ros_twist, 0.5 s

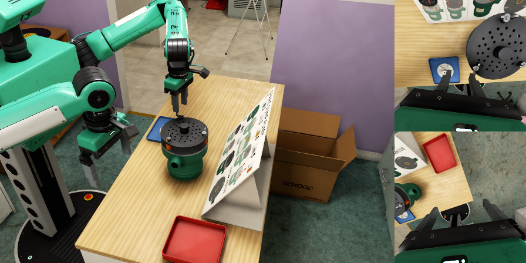R 585 -217 319, 0 0 -100, 0 -100 0, 110. L 530 214 211, 1 1 -100, -6 -100 -1, 44. Base. Camera 1014 -631 873, -34 70 -63, 90 45 1

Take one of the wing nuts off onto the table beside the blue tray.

right_twist: {linear: {x: 0.000, y: 0.001, z: 0.000}, angular: {x: 0.00, y: 0.00, z: 0.00}}
right_gripper: {position: 0.110}
left_twist: {linear: {x: 0.036, y: -0.062, z: 0.014}, angular: {x: 0.00, y: 0.01, z: -0.79}}
left_gripper: {position: 0.044}
cmd_vel: {linear: {x: 0.000, y: 0.000}, angular: {z: 0.000}}
